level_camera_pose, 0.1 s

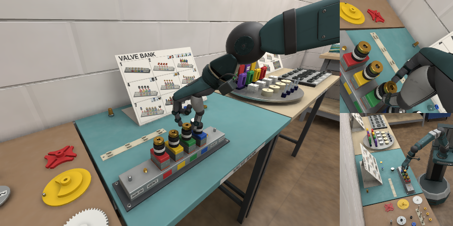R 42 238 377, 0 100 0, -87 0 50, 15, tips 15 25 125, 16 65 126, 6 45 69. Base. Camera 360, -1 47 88, 100 2 0
R511559344500600500413500550015t500500500i500500500m500500500 B500500500

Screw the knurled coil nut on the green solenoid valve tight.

R511559344500600500413500550014t490502500i510499500m500500499
